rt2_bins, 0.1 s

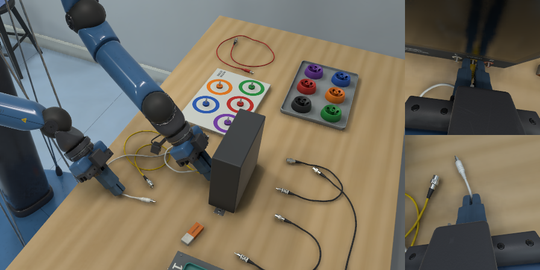R 486 13 20, 68 17 -71, 23 -97 0, 2. L 640 199 41, 63 20 -75, 29 -96 0, 9. Base. Camera 1046 -364 846, -44 57 -70, 76 64 4

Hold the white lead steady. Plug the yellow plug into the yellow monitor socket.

0 128 128 128 128 128 128 254 128 128 128 128 128 128 241 128 128 128
